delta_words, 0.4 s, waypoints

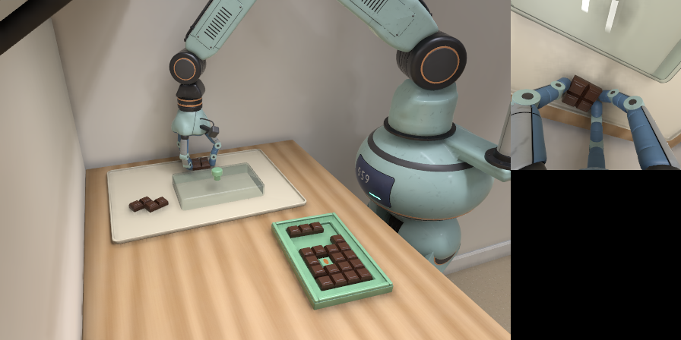R -156 463 884, -2 100 -1, -97 -2 -26, 34, tips 0 -50 147, 9 8 147, -11 8 146. Base. Camera 484, 1 48 88, 100 -2 0

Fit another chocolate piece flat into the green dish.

R right 24 up 60 near 33 tipleft 6 close 15t500513499i498492498m503492497 B500500500
